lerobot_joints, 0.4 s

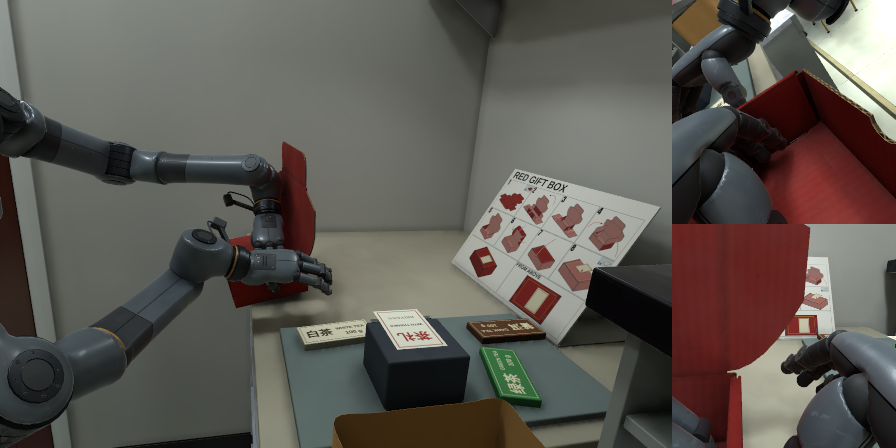R joints 32 15 -60 88 -31 -62 119, 624 87 920, 54 45 -71, 83 -45 34, 96, tips 14 -7 122, 29 106 123, 6 107 125, -18 107 121. L joints 40 55 -38 89 103 -75 -65, 567 202 892, -1 -6 -100, 4 100 -6, 96, tips 17 8 122, 29 -106 123, 6 -107 124, -18 -107 121. Torso joints 670. Base. Camera 435 -699 1275, 30 91 -27, 95 -30 5
{"right_j1.pos": 32.4, "right_j2.pos": 15.1, "right_j3.pos": -59.9, "right_j4.pos": 88.2, "right_j5.pos": -30.5, "right_j6.pos": -61.5, "right_j7.pos": 119.1, "right_grip.pos": 100, "right_thumb_x.pos": 13.8, "right_thumb_y.pos": -6.7, "right_thumb_z.pos": 122.3, "right_index_x.pos": 29.1, "right_index_y.pos": 106.1, "right_index_z.pos": 123.4, "right_middle_x.pos": 5.6, "right_middle_y.pos": 106.8, "right_middle_z.pos": 125.0, "right_ring_x.pos": -18.0, "right_ring_y.pos": 106.9, "right_ring_z.pos": 120.8, "left_j1.pos": 40.2, "left_j2.pos": 55.0, "left_j3.pos": -37.7, "left_j4.pos": 88.6, "left_j5.pos": 103.0, "left_j6.pos": -75.5, "left_j7.pos": -65.1, "left_grip.pos": 100, "left_thumb_x.pos": 17.4, "left_thumb_y.pos": 7.7, "left_thumb_z.pos": 122.0, "left_index_x.pos": 29.0, "left_index_y.pos": -105.6, "left_index_z.pos": 123.2, "left_middle_x.pos": 5.6, "left_middle_y.pos": -106.6, "left_middle_z.pos": 124.0, "left_ring_x.pos": -18.0, "left_ring_y.pos": -106.9, "left_ring_z.pos": 121.0, "t1.pos": 670.3, "forward.pos": 0.0, "left.pos": 0.0, "turn_left.pos": 0.0}

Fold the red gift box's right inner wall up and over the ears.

{"right_j1.pos": 29.1, "right_j2.pos": 23.4, "right_j3.pos": -56.6, "right_j4.pos": 94.4, "right_j5.pos": -28.3, "right_j6.pos": -56.4, "right_j7.pos": 118.4, "right_grip.pos": 100, "right_thumb_x.pos": 32.8, "right_thumb_y.pos": -9.8, "right_thumb_z.pos": 121.3, "right_index_x.pos": 29.3, "right_index_y.pos": 106.2, "right_index_z.pos": 123.6, "right_middle_x.pos": 5.6, "right_middle_y.pos": 107.4, "right_middle_z.pos": 124.7, "right_ring_x.pos": -17.5, "right_ring_y.pos": 107.6, "right_ring_z.pos": 120.9, "left_j1.pos": 43.0, "left_j2.pos": 49.1, "left_j3.pos": -41.5, "left_j4.pos": 91.6, "left_j5.pos": 97.2, "left_j6.pos": -71.0, "left_j7.pos": -56.2, "left_grip.pos": 100, "left_thumb_x.pos": 17.1, "left_thumb_y.pos": 8.0, "left_thumb_z.pos": 121.9, "left_index_x.pos": 29.1, "left_index_y.pos": -105.7, "left_index_z.pos": 123.2, "left_middle_x.pos": 5.6, "left_middle_y.pos": -128.6, "left_middle_z.pos": 116.0, "left_ring_x.pos": -18.2, "left_ring_y.pos": -107.4, "left_ring_z.pos": 121.3, "t1.pos": 669.3, "forward.pos": 0.0, "left.pos": 0.0, "turn_left.pos": 0.0}
